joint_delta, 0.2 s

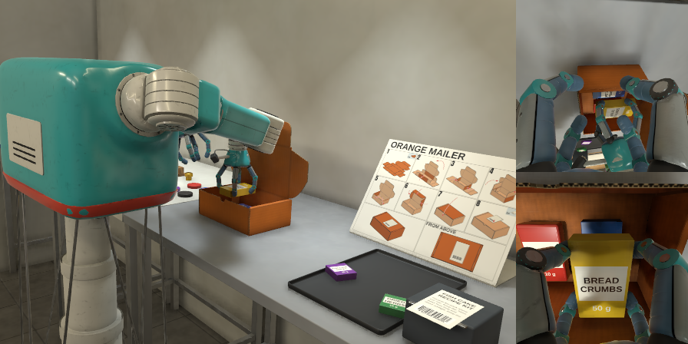R joints 76 7 -64 59 70 -90 22, 494 28 87, 0 1 -100, 75 66 0, 75, tips 0 -45 123, 43 0 123, 0 43 123, -45 0 123. L joints 45 44 -29 110 73 -97 -79, 454 183 166, 13 -34 -93, 73 66 -14, 56, tips 0 35 123, 35 0 123, 0 -35 123, -35 0 123. Torso joints 508. Base. Camera -454 -991 448, 70 68 -21, 71 -71 4

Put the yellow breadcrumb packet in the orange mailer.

R481487489478485525488485t500534490i454500479m496452477r550500476 L500500500500500500500501t500500500i501500500m500500500r500500500 B500500500
